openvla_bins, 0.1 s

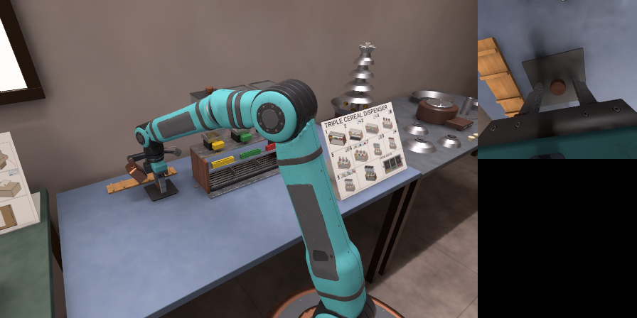R -307 104 1102, 1 86 51, 54 42 -73, 56. Base. Camera 668, -1 -86 -50

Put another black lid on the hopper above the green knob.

128 128 128 128 128 128 38 128 128 128
